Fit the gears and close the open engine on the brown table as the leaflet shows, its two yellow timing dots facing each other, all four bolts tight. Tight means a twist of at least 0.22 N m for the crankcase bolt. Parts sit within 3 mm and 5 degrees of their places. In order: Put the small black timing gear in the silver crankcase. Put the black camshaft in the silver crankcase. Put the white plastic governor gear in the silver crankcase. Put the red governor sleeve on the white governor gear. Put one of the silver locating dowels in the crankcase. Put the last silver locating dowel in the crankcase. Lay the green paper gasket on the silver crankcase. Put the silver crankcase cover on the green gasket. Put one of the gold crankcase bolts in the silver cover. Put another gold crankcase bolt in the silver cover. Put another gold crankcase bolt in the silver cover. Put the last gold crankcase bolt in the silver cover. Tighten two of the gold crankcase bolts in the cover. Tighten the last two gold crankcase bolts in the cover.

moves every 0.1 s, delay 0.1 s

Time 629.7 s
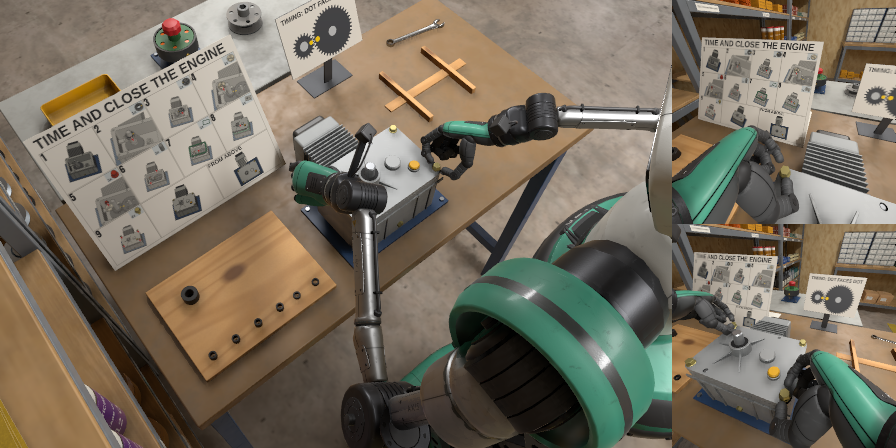C560 R552729414463582457425500566011t517528606i518566608m507543574r490540566l478539559e672680412 L496729409507581558599500489012t517472607i518434608m506456574r490460566l479461560e527709296

R499498504500485501500 L502501500499482500500
R499499501500495500500
hold
L500500499
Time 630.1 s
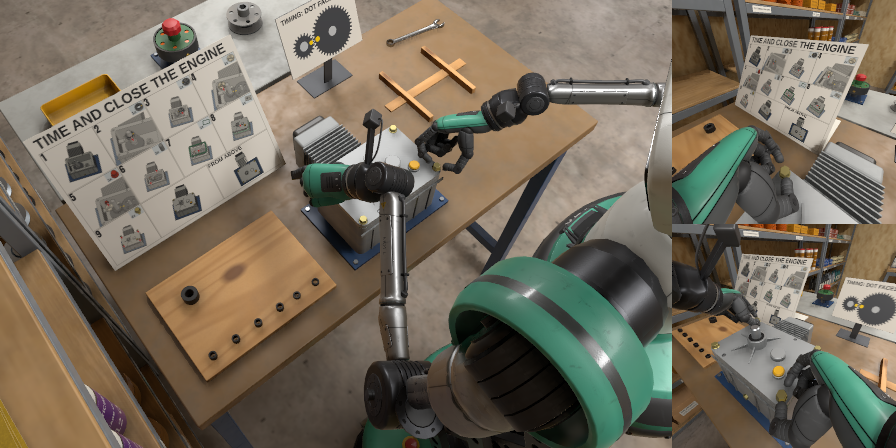C560 R552728415472582450413500550011t517528606i518566608m507543574r490540566l478539559e670678415 L496729409494582558599500511012t517472607i518434608m506456574r490460566l479461560e530709300

hold
R500499499 L500501500
R500498498t500502500i500497500 L500502500t500498500i500502500
Rt500505500i500495500 Lt500495500i500505500
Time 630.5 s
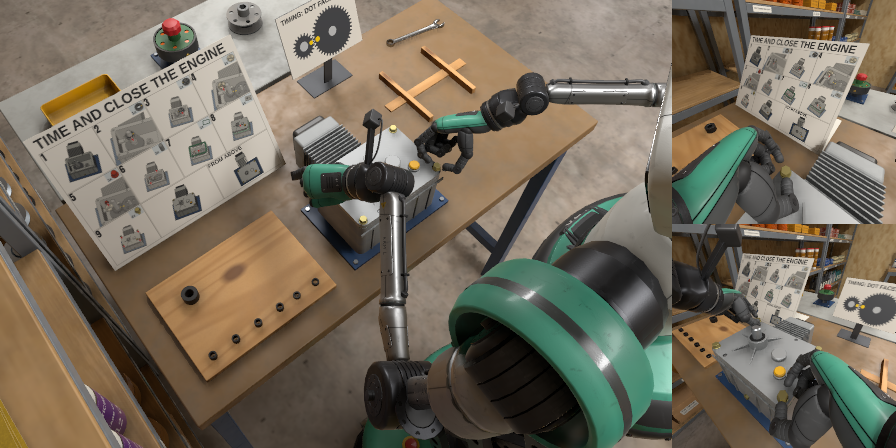C560 R552728414472582450413500550011t517528606i518566608m507543574r490540566l478539559e670678415 L496729409494582557599500511012t517472607i518434608m506456574r490460566l479461560e530709300

Ri500495500
Ri500495500 Li501505500
Ri501495500 Li501505500
Rt500501500i501494500 Lt500499500i501505500
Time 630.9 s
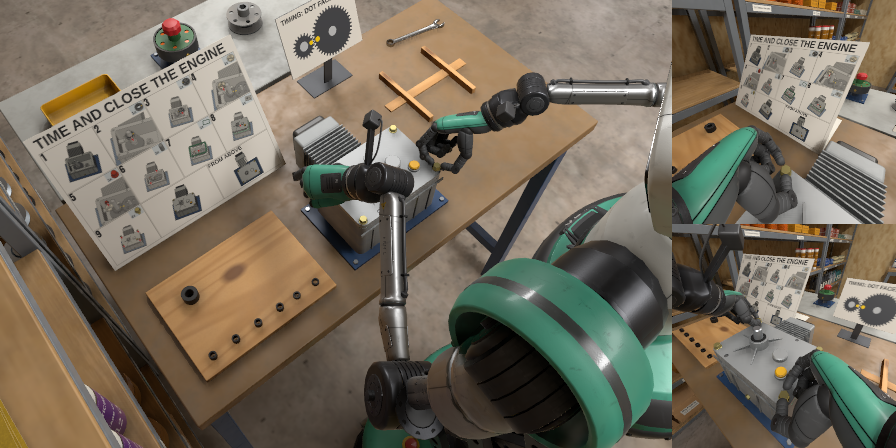C560 R552728414472582450413500550003t517533607i518560608m507543574r490540566l478539559e670678415 L496730409494582557599500511004t517467607i518440608m506456574r490460566l479461560e530709300

Rt500502500i500500499 Lt500503500i500505500
Rt500501499i500497498 Lt500498498i500503498m500500499r500500499l500500499
Rt501508495i502490494m500500498r500501498l501500498 Lt501496497m500500498r500500498l500499498
Rt502512493i503485492m500500497r500500497 Lt501494498i501505497m500500497r500500497
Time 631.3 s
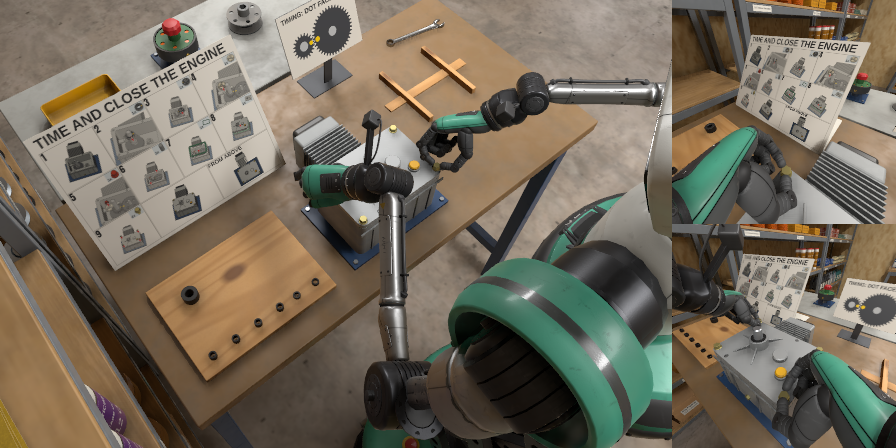C560 R552728414472582450413500550002t517534606i518559608m507543574r490540566l479539559e670678415 L496730408494582557599500511003t517467606i518443608m506456574r490460566l479461559e530709300

R501500500500501500500t501509495i502489494m500500497l501501497 L500500500500502500500i501506497m500500497r500500497l500499498
R502501499500512500500m500500497r500500497 L499499501500513500500t500495498i501507497m500500497r500500497l500500498
R503501498500524500500t501511494i502488493m500500497l500500498 L499499501500526500500t501494497i502508496m500500497r500500497l501500498e473492478
R503502497500532500500t501513493i503486492m500500497r499500497l500500498 L498499502500534500500t501493497m500500497l501499498
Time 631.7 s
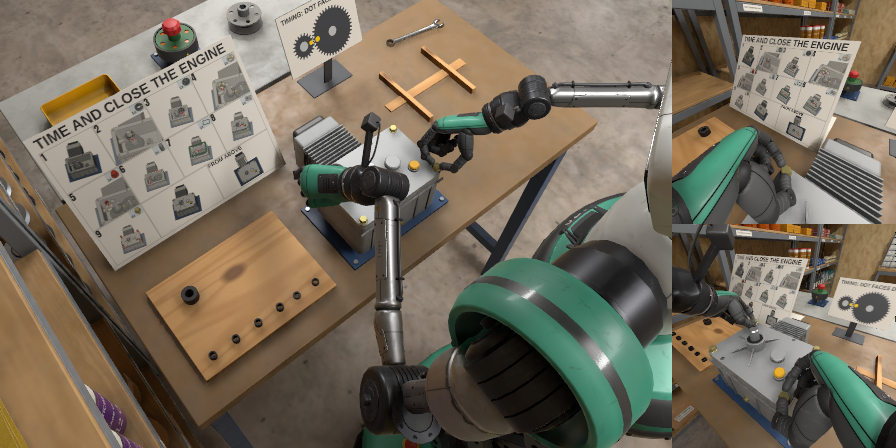C560 R551728414467582454419500559002t518534606i518558608m507544570r491540562l479540556e671678414 L496730409500582557600500500002t517466606i518442608m506456570r490460562l478460556e528709298

R502502496500534500500t501514492i503485491m500500497r499500497l500500498 L498500502500537500500i502509495m500500497r500499498l500499498
R502502496500535500500t502516491i504483489m500500497l500501498 L499500503500537500500t501492497i501510495
R502502496500535500500t502517490i504481488m500500497r500501497l500501498 L499500503500537500500l500500499
R501502496500535500500m500500497l500501498 L500500503500537500500t502491496i502511494
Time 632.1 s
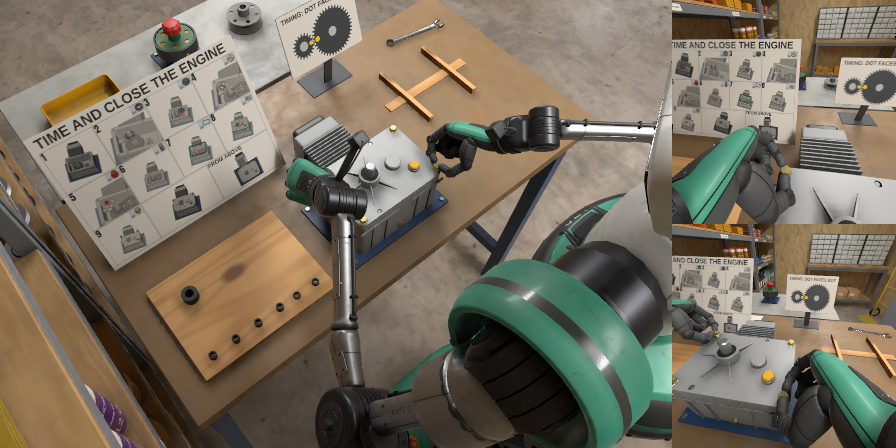C560 R552728415448582477459500591001t518535606i518558608m507544565r490540558l478540553e673692399 L496730409531582548584500446002t517466606i518442608m506456566r490459560l478459554e510700287

R501502496500535500500m500501498l500501498 L500501502500537499500
R501502496500535500500t501517489r500501499 L500501503500536499500t502490495i502512493
R500502496499535500500 L500501503500536500500r500499499
R500502497500535500500 L500501503500536500500t503489495i502513492
